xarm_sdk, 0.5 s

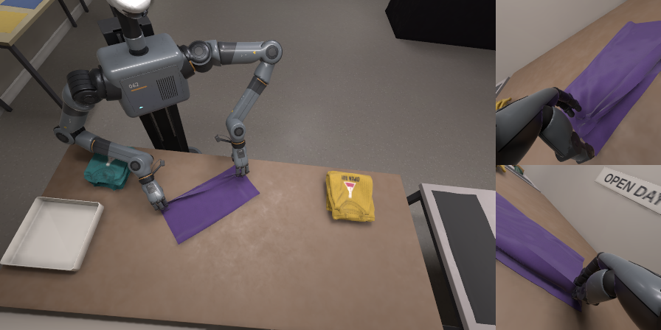R 432 -166 28, 26 -1 -97, 97 0 26, 0, tips 17 43 124, 24 53 126, 6 50 126, -13 48 121. L 426 218 60, -14 1 -99, -98 16 14, 65, tips 17 -7 124, 27 -89 125, 6 -88 125, -16 -86 121. Base. Camera 908 -82 1085, -39 30 -87, 50 86 7
right.set_servo_cartesian([431.7, -166.3, 27.8, 164.8, 0.4, 89.8])
right.set_gripper_position(0)
right.move_thumb(16.6, 43.4, 124.1)
right.move_index(24.0, 53.4, 125.6)
right.move_middle(5.6, 49.9, 126.0)
right.move_ring(-12.6, 47.9, 121.3)
left.set_servo_cartesian([426.0, 218.5, 60.0, 171.8, -0.7, -99.3])
left.set_gripper_position(574)
left.move_thumb(16.9, -7.1, 123.9)
left.move_index(27.4, -88.8, 124.9)
left.move_middle(5.6, -88.1, 124.7)
left.move_ring(-16.1, -86.0, 121.1)
base.move(0.0, 0.0, 0.0)

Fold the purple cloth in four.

right.set_servo_cartesian([431.8, -166.3, 27.8, 164.8, 0.3, 89.8])
right.move_thumb(20.8, 74.0, 109.0)
right.move_index(22.0, 34.1, 117.1)
right.move_middle(5.6, 39.4, 120.3)
right.move_ring(-13.2, 48.1, 121.2)
left.set_servo_cartesian([453.9, 215.0, 62.6, 176.6, -0.9, -96.1])
left.set_gripper_position(443)
left.move_thumb(17.0, -12.5, 123.9)
left.move_index(26.9, -79.5, 124.9)
left.move_middle(5.6, -78.2, 124.8)
left.move_ring(-15.8, -77.5, 121.1)
